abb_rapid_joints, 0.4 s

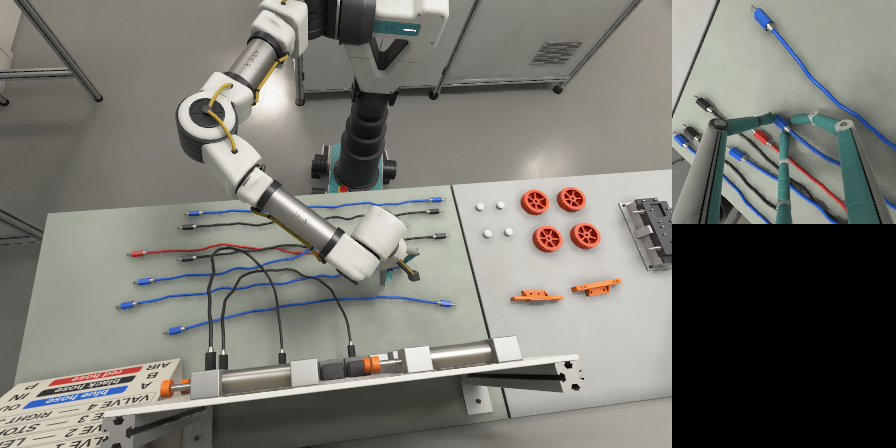R joints 100 25 -105 86 -72 66 -49, 538 57 16, -7 28 -96, 25 -93 -29, 26, tips 0 -21 200, 16 10 199, -16 9 199. Torso joints 291. Base. Camera 797 -125 904, -38 3 -93, -6 100 6
MoveAbsJ [100.2,25.5,-104.9,86.3,-71.8,66.3,-49.2], vmax, fine, tool0;
g_MoveTo 26.5;
Set_thumb [0.0,-21.4,200.4];
Set_index [16.3,9.6,199.4];
Set_middle [-16.2,9.3,199.2];
Set_torso [291.2];
Set_base [0.0,0.0,0.0];

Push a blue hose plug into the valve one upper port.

MoveAbsJ [94.7,30.2,-101.7,86.6,-68.4,62.0,-55.8], vmax, fine, tool0;
g_MoveTo 16.8;
Set_thumb [0.0,-20.0,199.9];
Set_index [10.0,5.9,199.4];
Set_middle [-10.0,6.3,199.2];
